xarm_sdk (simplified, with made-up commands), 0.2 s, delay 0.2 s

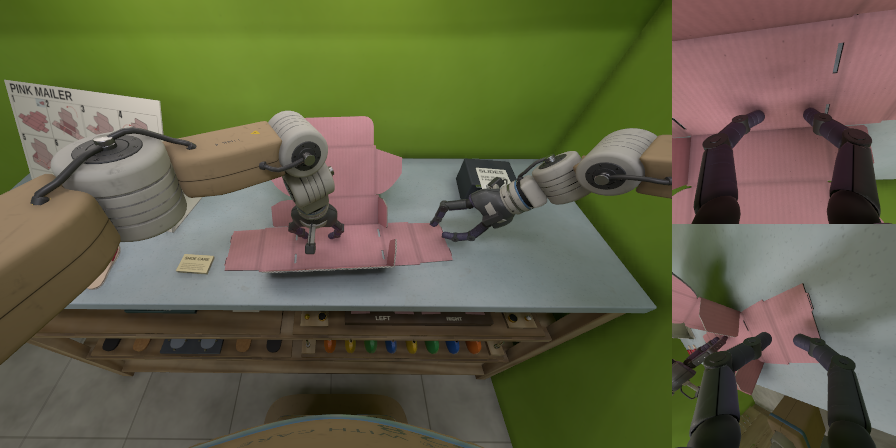R 486 -246 48, 20 56 -81, -36 -72 -59, 25, tips 0 -23 145, 0 19 146. L 491 41 19, 28 -1 -96, 2 100 0, 45, tips 0 31 146, 0 -31 146. Base. Head 0 50. Camera 97 -2 532, 64 0 -77, 0 -100 0
right.set_servo_cartesian([486.2, -246.4, 48.2, -144.0, 3.3, -24.0])
right.set_gripper_position(166)
right.move_thumb(0.0, -22.5, 145.3)
right.move_index(0.0, 18.7, 145.8)
left.set_servo_cartesian([491.5, 40.6, 18.9, -179.8, 16.4, 179.1])
left.set_gripper_position(305)
left.move_thumb(0.0, 31.0, 145.8)
left.move_index(0.0, -30.7, 146.3)
base.move(0.0, 0.0, 0.0)
head.move(-0.1, 50.0)

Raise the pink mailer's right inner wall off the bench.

right.set_servo_cartesian([490.5, -264.0, 35.6, -153.8, -14.6, -6.0])
right.set_gripper_position(162)
right.move_thumb(0.0, -20.8, 145.8)
right.move_index(0.0, 20.3, 147.0)
left.set_servo_cartesian([490.5, 41.5, 8.3, -180.2, 16.1, 178.7])
left.set_gripper_position(445)
left.move_thumb(0.0, 35.8, 146.9)
left.move_index(0.0, -46.3, 149.3)
base.move(0.0, -0.1, 0.0)
